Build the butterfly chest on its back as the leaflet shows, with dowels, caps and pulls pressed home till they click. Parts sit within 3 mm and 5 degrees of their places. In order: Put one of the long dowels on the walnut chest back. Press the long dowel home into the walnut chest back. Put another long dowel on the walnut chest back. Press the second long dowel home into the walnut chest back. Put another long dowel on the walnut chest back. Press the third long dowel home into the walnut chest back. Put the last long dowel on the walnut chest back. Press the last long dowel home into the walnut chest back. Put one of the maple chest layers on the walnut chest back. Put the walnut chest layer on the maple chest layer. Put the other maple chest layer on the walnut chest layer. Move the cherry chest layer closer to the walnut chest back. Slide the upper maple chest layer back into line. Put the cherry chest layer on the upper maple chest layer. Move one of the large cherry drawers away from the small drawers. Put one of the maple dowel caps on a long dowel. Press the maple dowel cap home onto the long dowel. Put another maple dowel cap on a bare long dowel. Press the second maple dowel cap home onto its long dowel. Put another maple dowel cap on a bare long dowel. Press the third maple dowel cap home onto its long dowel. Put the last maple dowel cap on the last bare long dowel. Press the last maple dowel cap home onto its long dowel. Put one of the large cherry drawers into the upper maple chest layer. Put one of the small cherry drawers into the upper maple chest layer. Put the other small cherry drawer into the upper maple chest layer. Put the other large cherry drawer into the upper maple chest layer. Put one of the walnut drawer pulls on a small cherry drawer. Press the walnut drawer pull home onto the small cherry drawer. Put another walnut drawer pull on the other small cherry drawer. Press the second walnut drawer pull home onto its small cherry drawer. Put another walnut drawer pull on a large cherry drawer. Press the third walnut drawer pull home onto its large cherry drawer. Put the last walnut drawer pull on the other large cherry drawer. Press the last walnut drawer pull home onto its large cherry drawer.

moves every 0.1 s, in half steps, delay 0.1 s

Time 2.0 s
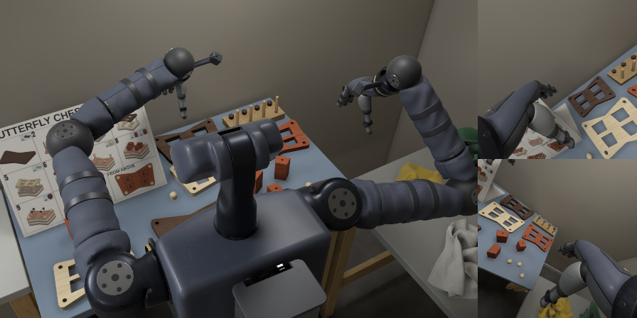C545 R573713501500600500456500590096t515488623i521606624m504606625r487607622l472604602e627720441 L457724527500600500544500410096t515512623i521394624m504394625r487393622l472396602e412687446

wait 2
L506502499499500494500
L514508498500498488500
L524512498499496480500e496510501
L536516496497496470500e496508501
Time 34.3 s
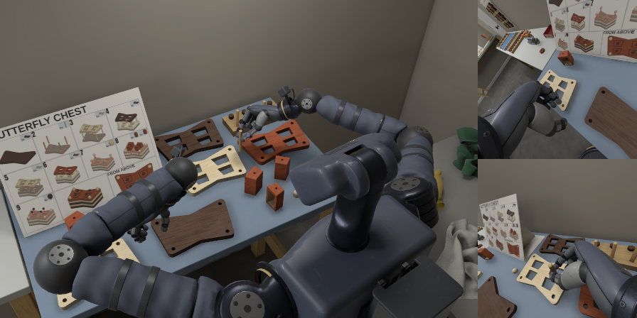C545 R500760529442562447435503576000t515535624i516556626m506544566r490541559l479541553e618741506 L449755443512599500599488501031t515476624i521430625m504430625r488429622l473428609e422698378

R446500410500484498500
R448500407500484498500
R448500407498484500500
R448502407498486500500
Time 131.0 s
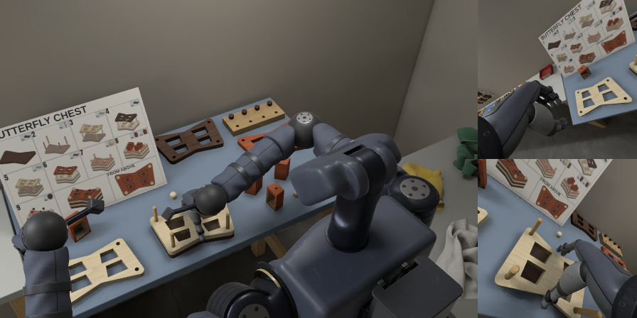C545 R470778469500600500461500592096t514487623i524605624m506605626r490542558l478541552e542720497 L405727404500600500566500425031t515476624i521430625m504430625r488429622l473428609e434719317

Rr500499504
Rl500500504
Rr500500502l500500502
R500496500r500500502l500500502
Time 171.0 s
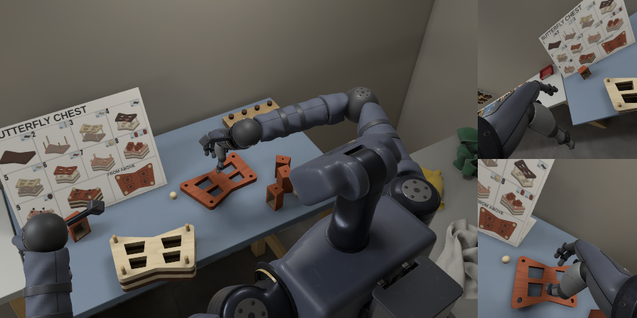C545 R483762510483598498461495592047t516513624i524582625m506569625r490540566l479539560e578714513 L405727404500600500566500425096t515513623i524394624m507394626r490460566l479461560e435718317

Rt499505500i500495500m500496500
Rt500504500i500495500m500496500
Rt500504500i500495500m500496500
Rt500504500i500495500m500496500
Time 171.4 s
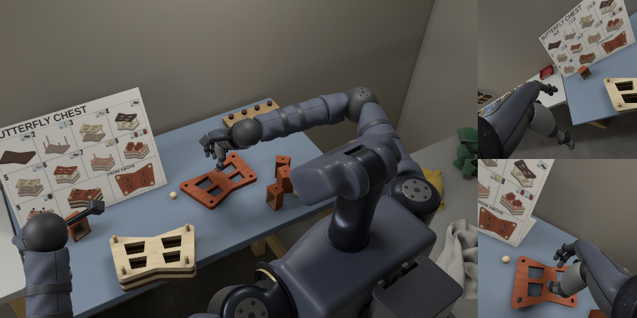C545 R483762510483598498461495592036t515519624i524576625m506564625r490540566l479539560e578714513 L405727404500600500566500425096t515513623i524394624m507394626r490460566l479461560e435718317

Rt500504500i500495500m500496500
Rt500504500i500496500m500496500
Rt500504500i500496500m500496500
Rt500504500i500496500m500495500
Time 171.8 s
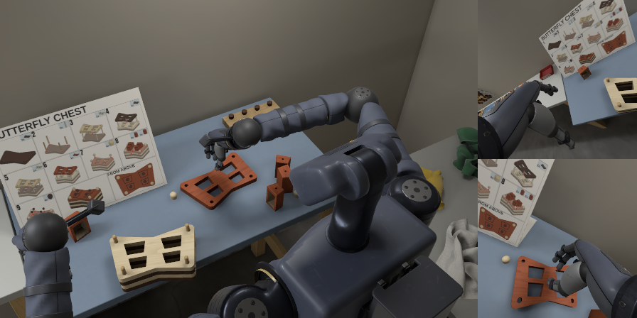C545 R483762510483598498461495592026t515523624i524570625m506559625r490540566l479539560e578714513 L405727404500600500566500425096t515513623i524394624m507394626r490460566l479461560e435718317

Rt500505500i500496500m500495500
Rt500505500i500495500m500495500
Rt500505500i500495500m500495500
Rt500505500i500495500
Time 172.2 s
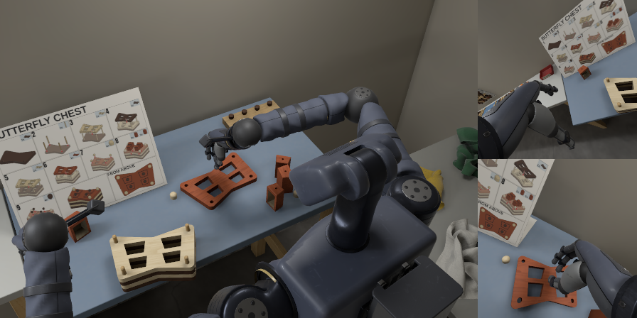C545 R483762510483598498461495592015t515529624i524564625m506553625r490540566l479539560e578714513 L405727404500600500566500425096t515513623i524394624m507394626r490460566l479461560e435718317

Rt500505500i500495500
Rt500505500i500495500
Rt500505500i500495500
Rt500505500i500495500
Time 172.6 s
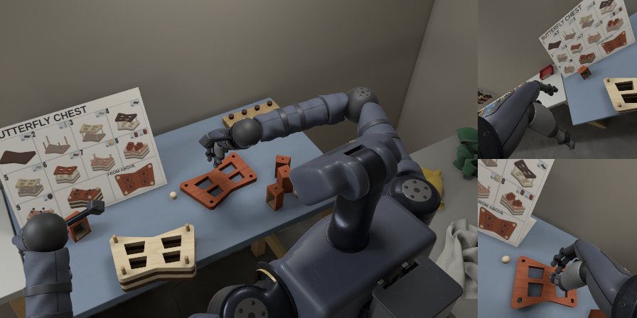C545 R483762510483598498461495592004t515535624i524558625m506550625r490540566l479539560e578714513 L405727404500600500566500425096t515513623i524394624m507394626r490460566l479461560e435718317

Rt500501500i500499500m500505500
R502502502500496498500t500490500i500510500m500516500 L514508512500504500500
R505506505501490496500t500481500i500520500m500524500 L533520527500510500500
R510510509503484491500t500475500i500525500m500527500 L550532542500516500500
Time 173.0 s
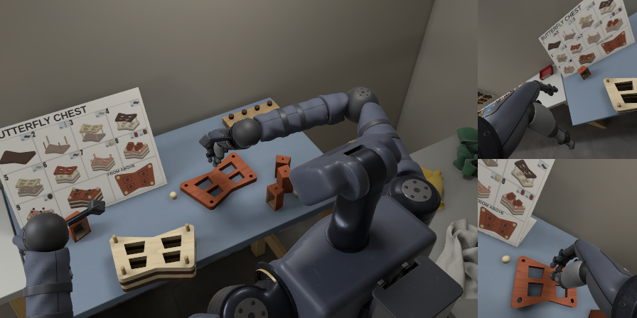C545 R483763510484599498459495591013t515532624i524561625m506560625r490540566l479539560e579714513 L407729405500600500565500424096t515513623i524394624m507394626r490460566l479461560e435718317

R512510508502482489500t500473500i500526500m500527500 L561540551500520500500
R510510509502480489500t500473500i500526500m500526500 L568544554500522500500
R510512509503480491500t500476498i500521499m500524500 L568544556500522500500
R510512509505480491500i500513499 L566544556500522500500
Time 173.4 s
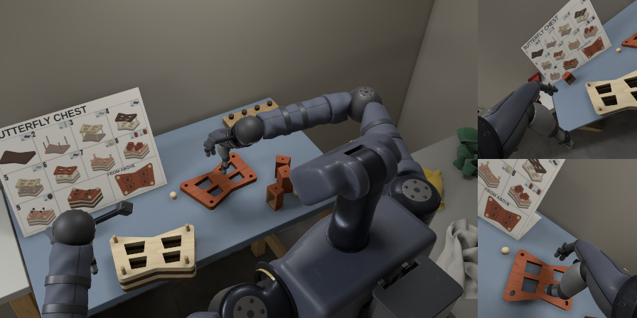C545 R485765512491600498447497585082t515499625i524595626m506595626r490540566l479539560e582714513 L420737416500600500553500415096t515513623i524394624m507394626r490460566l479461560e432716320

R512512510504480489500i500507498 L566546556502522500500
R510510509503482491500i500503499 L568546556502522500500
R507510507503486493500 L568548554500522500500
R505506503501490496500 L563550552500522500500e478480548
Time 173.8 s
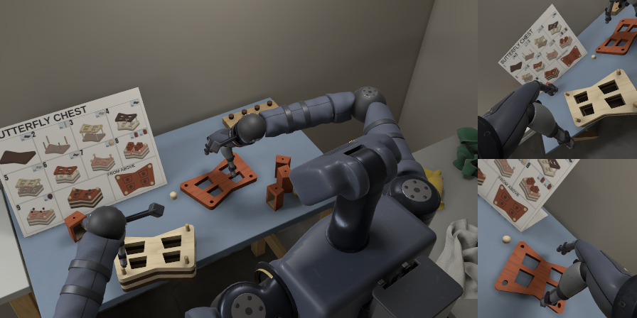C545 R488767514498600500435499576096t515488623i524605624m506606625r490540566l479539560e584714513 L434747428500600500538500407096t515513623i524394624m507394626r490460566l479461560e428713329

L559554551500522498500
L549554540502520500500
L535554527502516500500
L518536513502510500500
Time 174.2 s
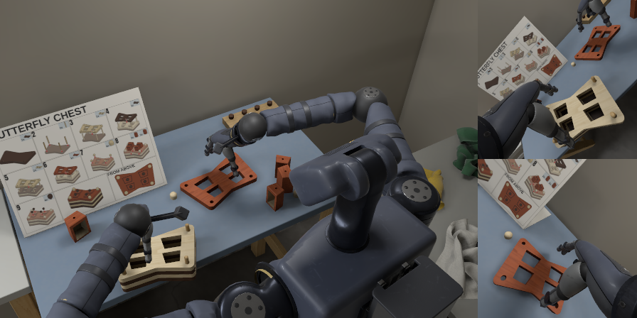C545 R488768514500600500433500574096t515488623i524606624m506606625r490540566l479539560e584714513 L446759438500600500523500403096t515513623i524394624m507394626r490460566l479461560e424711338

L507516505
L502502500500500500500
hold
hold
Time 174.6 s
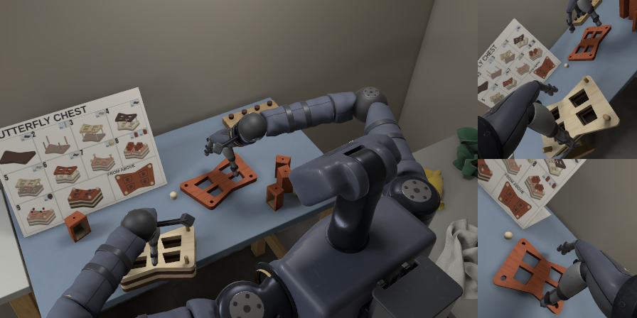C545 R488768514500600500433500574096t515488623i524606624m506606625r490540566l479539560e584714513 L447762439500600500520500402096t515513623i524394624m507394626r490460566l479461560e423711339

hold
hold
hold
L500500500
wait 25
L498518500
L498538502
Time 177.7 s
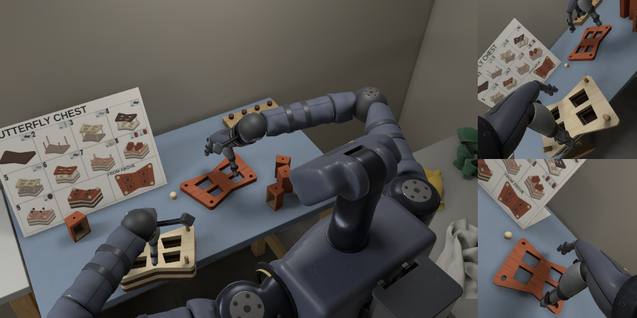C545 R488768514499600500433500574096t515488623i524606624m506606625r490540566l479539560e584714514 L447764439500600500520500402096t515513623i524394624m507394626r490460566l479461560e423712339

L498546502
L500544500
L500536500
R502500500 L500526500
